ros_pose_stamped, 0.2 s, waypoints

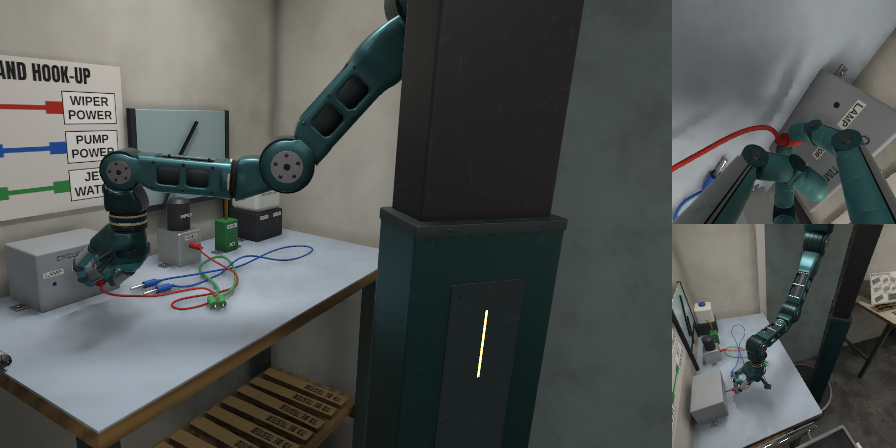R 263 522 51, 51 41 -76, 59 48 65, 22, tips 0 29 106, 13 7 150, -12 7 150. Base. Camera -666 398 391, 91 -33 -24, -33 -94 5
pose: {position: {x: 0.2628, y: 0.5225, z: 0.0508}, orientation: {x: 0.404, y: 0.846, z: 0.313, w: 0.150}}
gripper: {position: 0.0219}
thumb: {thumb_x: 0.0000, thumb_y: 0.0292, thumb_z: 0.1062}
index: {index_x: 0.0126, index_y: 0.0073, index_z: 0.1502}
middle: {middle_x: -0.0122, middle_y: 0.0071, middle_z: 0.1498}
base: {forward: 0.0000, left: 0.0000, turn_left: 0.000}

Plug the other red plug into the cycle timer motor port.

pose: {position: {x: 0.2671, y: 0.5265, z: 0.0507}, orientation: {x: 0.404, y: 0.847, z: 0.313, w: 0.150}}
gripper: {position: 0.0069}
thumb: {thumb_x: 0.0000, thumb_y: 0.0291, thumb_z: 0.1057}
index: {index_x: -0.0031, index_y: -0.0016, index_z: 0.1400}
middle: {middle_x: 0.0035, middle_y: -0.0018, middle_z: 0.1394}
base: {forward: -0.0001, left: 0.0000, turn_left: 0.000}
